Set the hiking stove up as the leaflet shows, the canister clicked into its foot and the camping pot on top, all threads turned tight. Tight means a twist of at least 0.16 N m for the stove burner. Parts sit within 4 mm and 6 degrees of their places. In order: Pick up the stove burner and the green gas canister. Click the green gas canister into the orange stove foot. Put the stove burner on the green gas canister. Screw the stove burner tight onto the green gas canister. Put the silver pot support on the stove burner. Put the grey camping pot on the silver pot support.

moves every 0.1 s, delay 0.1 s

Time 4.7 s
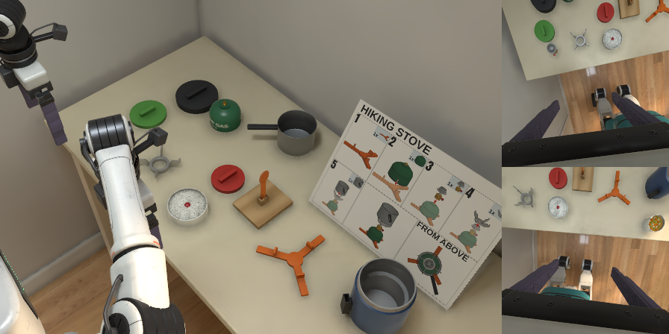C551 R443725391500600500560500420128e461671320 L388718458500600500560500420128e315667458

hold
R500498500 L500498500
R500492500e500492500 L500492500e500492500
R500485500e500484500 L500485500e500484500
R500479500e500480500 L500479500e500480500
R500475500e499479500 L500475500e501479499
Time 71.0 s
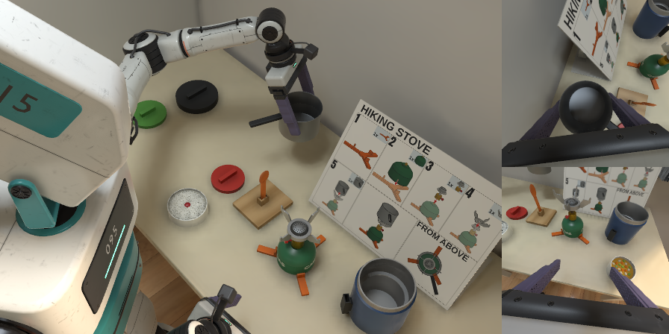C551 R501772369546575548572500431121e467701264 L530751491534593488465501406105e437711505

L498481463499483500500
L497484461499483500500
L498486460499482500500
L498488459499482501500
L498490459499483501500
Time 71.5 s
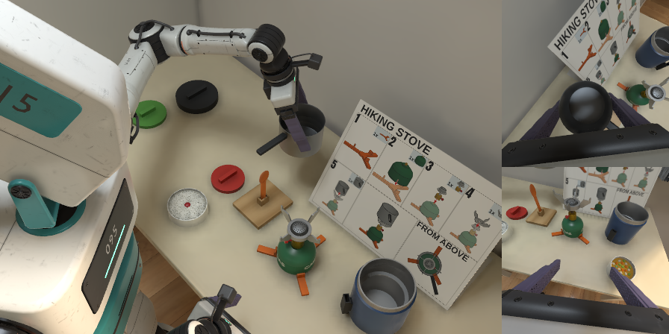C551 R501772369546575548572500431121e467701264 L529742469536593500499501400105e444696506

L498492459499483500500
L497494459499483500500e527449485
L497496458499483500500e531452478
L497498457499483500500e534454471
L498499457499483500500
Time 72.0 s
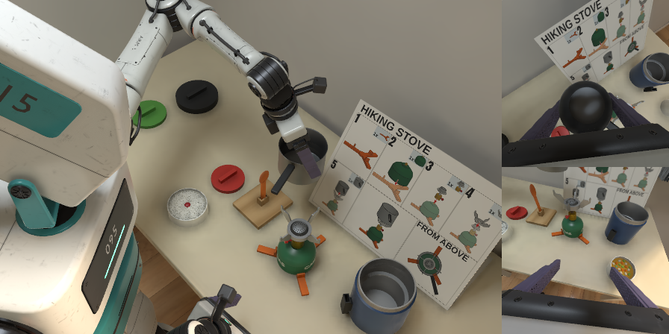C551 R501772369546575548572500431121e467701265 L528739449534593511529501404105e457673499

L497501458499483500500
L497503458499483500500e534476459
L498505461499484500500e532485460
L498507469499487500500e524490467
L498507479499491499500
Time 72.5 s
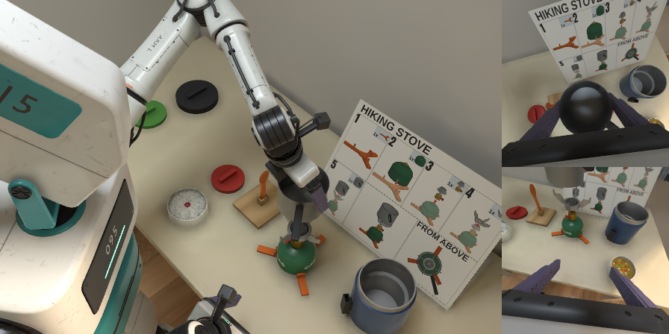C551 R501772369546575548572500431121e467701265 L526740424528593523560501420105e479654472

L499505490499495499500
hold
hold
L500499500
hold
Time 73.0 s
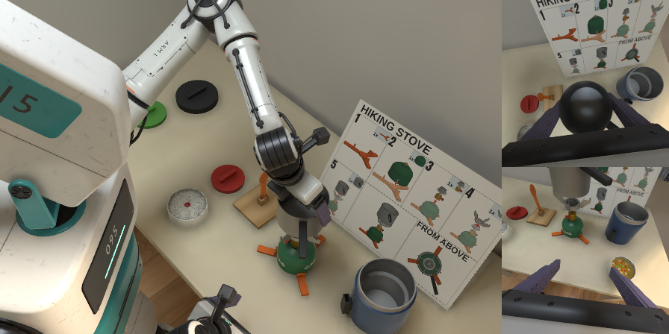C551 R501772369546575548572500431121e467701264 L525742420527593524565500424105e481654469

hold
hold
L500506499
L500512499
L500513499
L500511500
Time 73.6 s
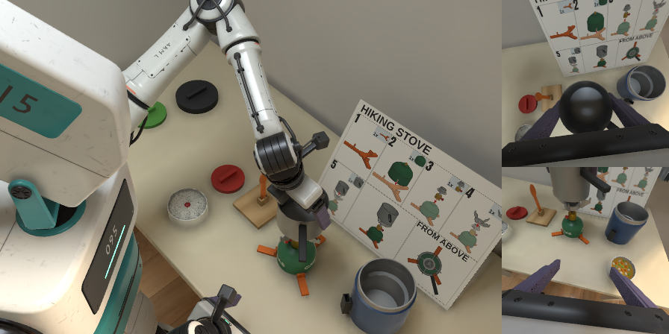C551 R501772369546575548572500431121e467701264 L525746420527593524565500424105e482655468

L499507500
hold
hold
L500502499500500501522
hold
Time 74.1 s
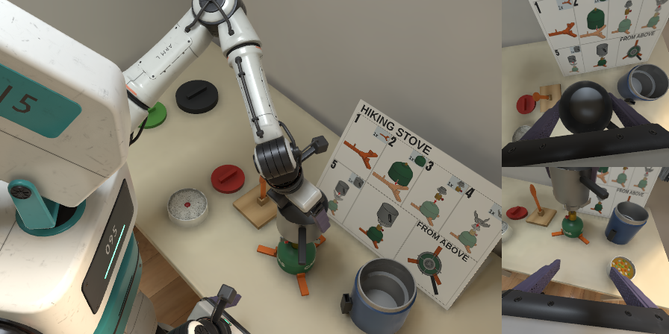C551 R501772369546575548572500431121e467701264 L525748420528593524565500424105e483655468

hold
hold
hold
hold
hold
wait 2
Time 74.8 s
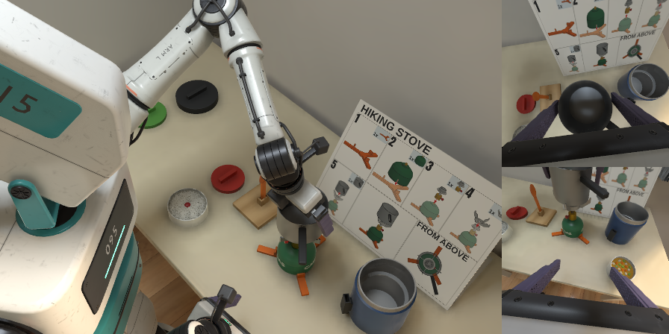C551 R501772369546575548572500431121e467701264 L525748419527593524565500424127e483655468

hold
L500498501
L500488501
L500476500
L500470499
L500469500499500501500
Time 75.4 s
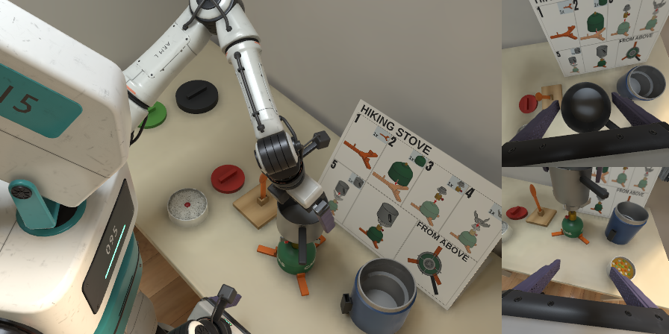C551 R501772369546575548572500431121e467701264 L525741420527593524565500424127e480652469

L499465500498503503500e489496510
L499461499496506505500
L498461500495508506500
L498463501495508507500
L499471503497506505500
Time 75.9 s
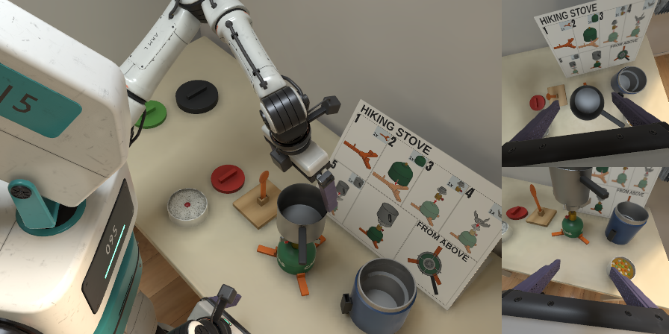C551 R501772369546575548572500431121e467701264 L525723419523596516559500419127e474650474

L500481504499503503500
L500491503
hold
L500500500
hold
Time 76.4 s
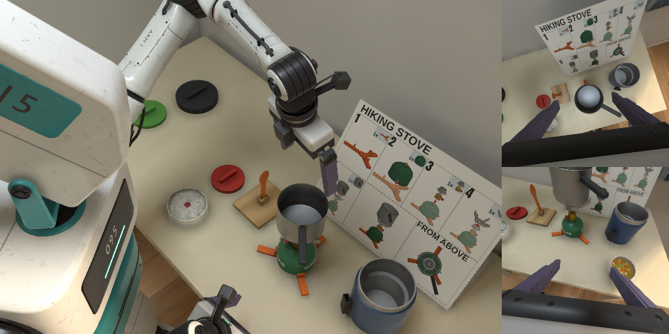C551 R501772369546575548572500431121e467701264 L525713421518598512554500416127e472649476

hold
hold
hold
hold
hold
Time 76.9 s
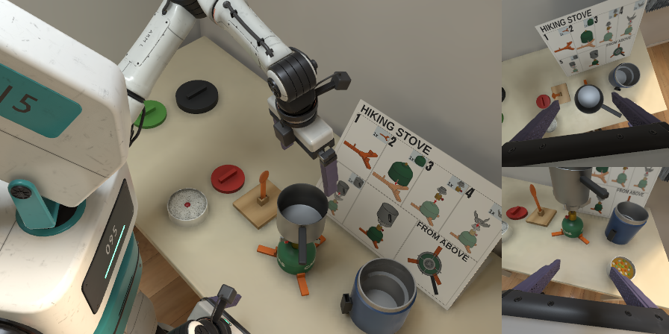C551 R501772369546575548572500431121e467701264 L525713421518598512554500416127e472649476

hold
hold
hold
hold
hold
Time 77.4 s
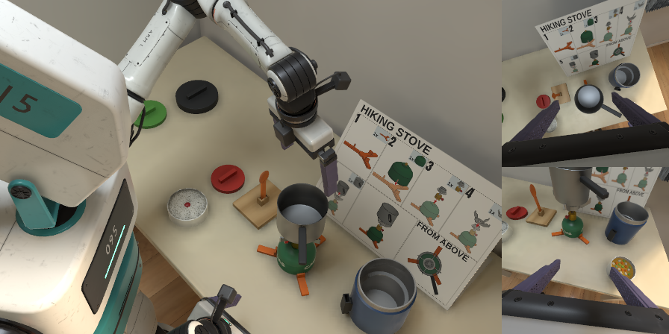C551 R501772369546575548572500431121e467701264 L525713421518598512554500416127e472649476

done
